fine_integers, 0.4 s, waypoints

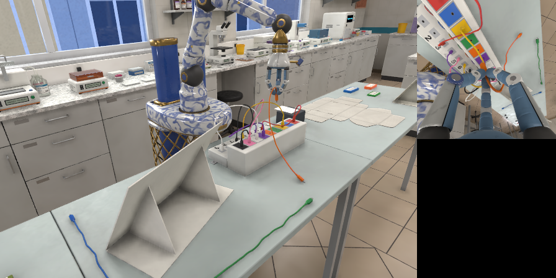R 470 112 292, 9 -15 -98, 48 -86 17, 3, tips 0 -10 146, 8 3 147, -9 4 148. Base. Camera 1106 -790 593, -70 58 -42, 66 75 -4
47006,11205,29214,28780,7452,691,323,0,-1047,14563,849,274,14670,-868,374,14752,0,0,0

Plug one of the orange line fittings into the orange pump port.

46410,11532,28066,28826,7463,627,0,0,-604,14334,573,-7,14489,-566,24,14547,-1,28,1
